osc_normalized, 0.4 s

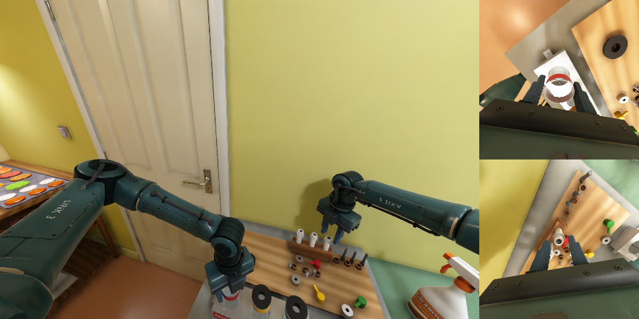R 578 -146 129, -1 0 -100, -71 -70 1, 35. L 342 127 88, 1 1 -100, 71 -71 0, 53. Base. Camera 117 28 589, 86 28 -42, 31 -95 0

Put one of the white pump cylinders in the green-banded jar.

[0.001, 0.000, -0.076, 0.000, 0.000, 0.000, 0.76, 0.000, 0.017, 0.140, -0.002, 0.006, 0.001, -0.12, 0.000, 0.000, 0.000]
